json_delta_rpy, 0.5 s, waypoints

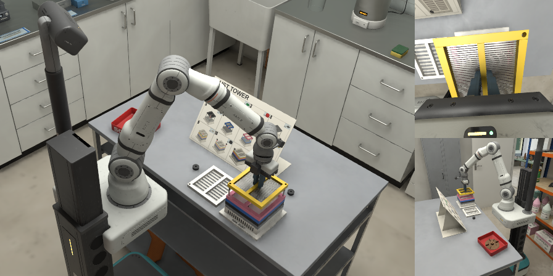R 364 -356 1019, 0 0 -100, 1 -100 0, 11. Base. Camera -716 -1026 2283, 58 50 -65, 68 -73 6

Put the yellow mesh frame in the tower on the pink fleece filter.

{"arm": {"position": {"x": 0.0, "y": 0.0, "z": -10.0}, "rotation": {"roll": 0.3, "pitch": -0.2, "yaw": -0.2}, "grip": 0.07}}
